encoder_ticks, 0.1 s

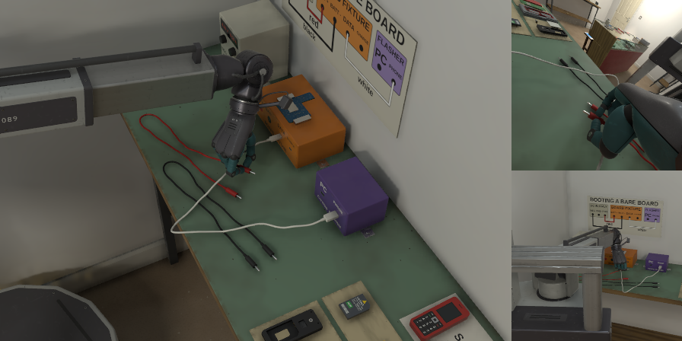R joints 19 80 227 -26 -107 150, 615 -292 883, 5 -15 -99, -97 -23 -2, 0, tips 18 37 104, 19 56 103, 7 33 70, -8 28 64, -17 31 57. Torso joints 702. Camera -9 -1044 1994, 44 50 -75, 74 -67 -1
2259,2960,227,1754,832,3752,0,18,37,104,19,56,103,7,33,70,-8,28,64,-17,31,57,702

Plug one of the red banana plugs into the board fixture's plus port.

2234,2974,214,1731,854,3694,0,19,48,97,21,45,96,7,33,70,-9,29,63,-16,31,58,702
